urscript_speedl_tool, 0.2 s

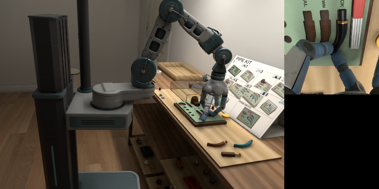R 342 423 886, -3 100 -7, 85 -1 -53, 3, tips 0 -9 158, 117 0 145, 0 12 158, -111 0 148. Base. Camera 474, 2 37 93, 100 -6 0

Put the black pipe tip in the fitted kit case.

speedl(in_tool([0.000, 0.000, 0.000, 0.00, 0.00, 0.00]), a=5)
rq_move(235)
set_thumb([0.000, -0.034, 0.000])
set_index([0.000, 0.000, 0.000])
set_middle([0.000, 0.029, 0.000])
set_ring([0.000, 0.000, 0.000])
set_base([0.000, 0.000, 0.00])
